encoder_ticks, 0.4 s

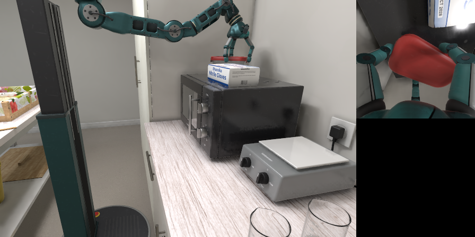R joints 3 74 49 -22 -88 -152, 711 -77 353, -1 -1 -100, -79 61 0, 107, tips 0 -60 154, 55 32 152, -54 31 152. Torso joints 811. Camera 206 -1026 403, 21 92 -32, 97 -23 0
2084,2886,2606,1799,1041,322,107,0,-60,154,55,32,152,-54,31,152,811

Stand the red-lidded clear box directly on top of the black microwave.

2086,2860,2598,1806,1078,334,92,0,-57,154,39,25,152,-38,24,152,811
